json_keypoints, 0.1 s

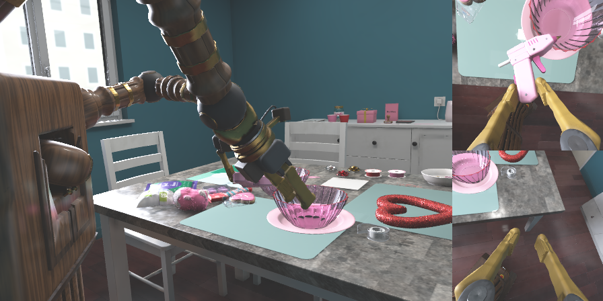R 530 -31 976, 59 24 -77, 38 -93 0, 30. L 473 297 940, 21 16 -97, 90 -43 12, 30. Camera 368 -593 1152, 8 98 -16, 99 -9 -5
{"right": {"points": [458.5, -60.5, 1067.8, 520.1, -8.2, 975.6, 538.9, -54.6, 975.5]}, "left": {"points": [448.5, 278.3, 1056.0, 495.7, 286.3, 943.1, 450.6, 307.7, 937.0]}}

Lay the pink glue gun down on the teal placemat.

{"right": {"points": [458.4, -60.3, 1067.9, 520.1, -8.2, 975.7, 538.9, -54.5, 975.6]}, "left": {"points": [399.3, 312.9, 1043.6, 441.5, 338.2, 933.7, 425.0, 349.5, 931.8]}}
